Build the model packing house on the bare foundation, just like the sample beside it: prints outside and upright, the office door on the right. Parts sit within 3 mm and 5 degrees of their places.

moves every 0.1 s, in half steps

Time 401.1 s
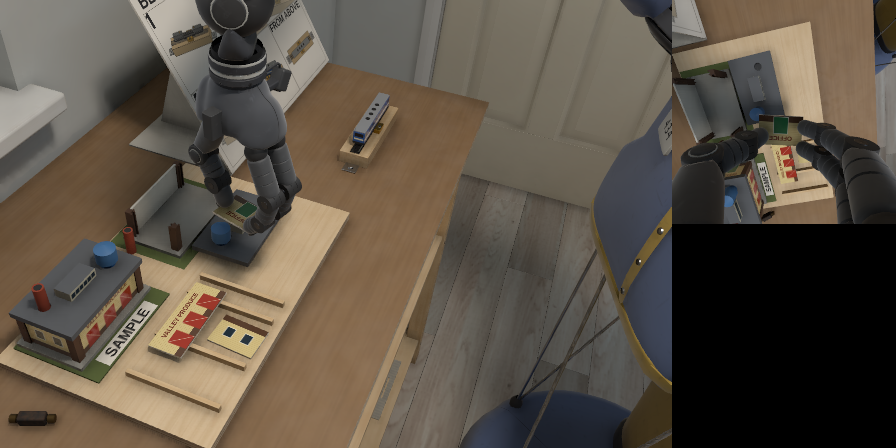C541 R478628407499600500575501433037t500468677i515527678m485527678e517518507

R517498455500588500500e478526472
R517498457500588500500e480522470
R517500457500586500500e486508467
R517502457500586500500e488506467
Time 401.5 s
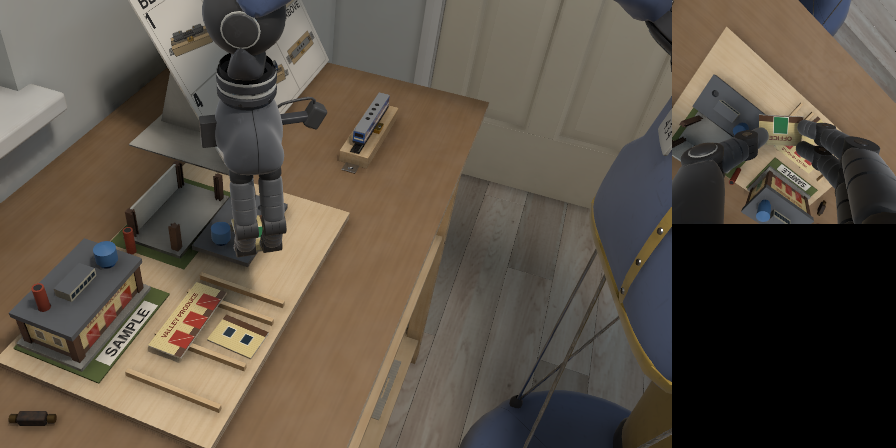C541 R481628398499600500520500402037t500468677i515527678m485527678e514521500

R515518459500582500500e493498463
R515546461500576500500e497486454
R510560471500556500500e495494462
R507560484500532502500e485520481
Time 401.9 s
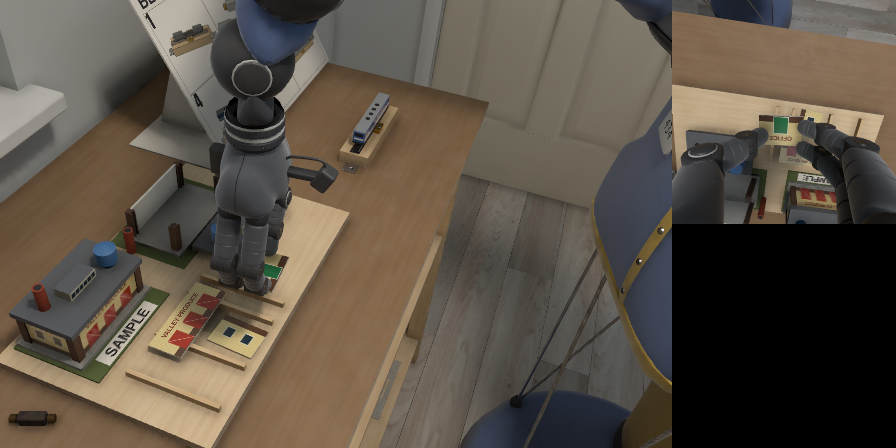C541 R484636391499600501467501406037t500468677i515527678m485527678e513519491

R504546494498512502500e484532499
R502532500e488526503
R502518498
R502510496
